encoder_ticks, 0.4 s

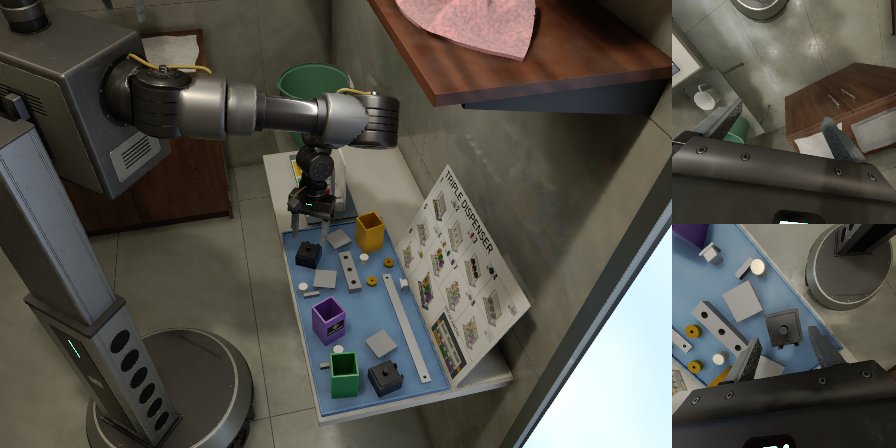R joints 74 56 -119 112 -65 -13 134, 303 -401 931, -25 -5 -97, -19 98 0, 66. L joints 125 36 -126 98 -73 26 147, 539 329 1261, 0 0 -100, 0 100 0, 110. Torso joints 934. Camera -493 -888 1941, 62 32 -72, 47 -88 1
2895,2683,697,3327,1310,1902,3569,66,3472,2462,611,3163,1223,2338,3716,110,934

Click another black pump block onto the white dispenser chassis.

2888,2680,696,3318,1316,1900,3560,66,3472,2462,611,3163,1223,2338,3717,110,934
